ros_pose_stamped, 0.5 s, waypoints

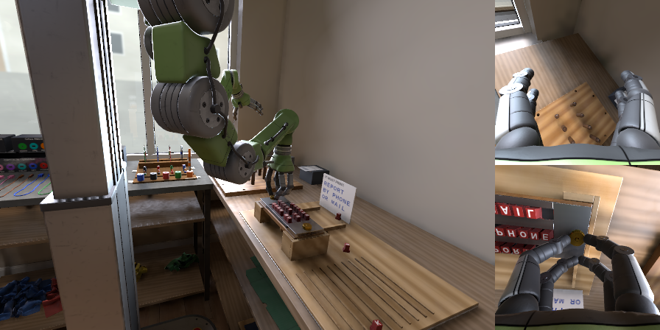R 426 54 104, 0 0 -100, -13 99 0, 18, tips 18 -17 146, 18 17 146, -18 7 143, -18 -5 143. L 499 572 352, 59 52 -62, 78 -57 26, 126, tips 18 74 147, 18 -74 147, -18 -74 147, -18 74 147. Base. Camera 26 -619 425, 36 89 -27, 93 -36 5
right_pose: {position: {x: 0.4262, y: 0.0543, z: 0.1036}, orientation: {x: 0.065, y: -0.998, z: -0.001, w: 0.001}}
right_gripper: {position: 0.0184}
right_thumb: {thumb_x: 0.0180, thumb_y: -0.0175, thumb_z: 0.1461}
right_index: {index_x: 0.0184, index_y: 0.0169, index_z: 0.1463}
right_middle: {middle_x: -0.0184, middle_y: 0.0069, middle_z: 0.1427}
right_ring: {ring_x: -0.0184, ring_y: -0.0051, ring_z: 0.1426}
left_pose: {position: {x: 0.4985, y: 0.5721, z: 0.3517}, orientation: {x: -0.776, y: -0.454, z: -0.429, w: 0.085}}
left_gripper: {position: 0.1261}
left_thumb: {thumb_x: 0.0184, thumb_y: 0.0740, thumb_z: 0.1466}
left_index: {index_x: 0.0184, index_y: -0.0741, index_z: 0.1465}
left_middle: {middle_x: -0.0184, middle_y: -0.0741, middle_z: 0.1465}
left_ring: {ring_x: -0.0184, ring_y: 0.0741, ring_z: 0.1465}
base: {forward: 0.0000, left: 0.0000, turn_left: 0.000}

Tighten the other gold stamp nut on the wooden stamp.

right_pose: {position: {x: 0.4262, y: 0.0530, z: 0.1034}, orientation: {x: 0.009, y: -1.000, z: -0.001, w: 0.002}}
right_gripper: {position: 0.0000}
right_thumb: {thumb_x: 0.0182, thumb_y: -0.0047, thumb_z: 0.1412}
right_index: {index_x: 0.0184, index_y: -0.0007, index_z: 0.1391}
right_middle: {middle_x: -0.0184, middle_y: 0.0009, middle_z: 0.1397}
right_ring: {ring_x: -0.0184, ring_y: 0.0014, ring_z: 0.1398}
left_pose: {position: {x: 0.4986, y: 0.5721, z: 0.3518}, orientation: {x: -0.777, y: -0.454, z: -0.427, w: 0.086}}
base: {forward: 0.0001, left: -0.0003, turn_left: 0.000}
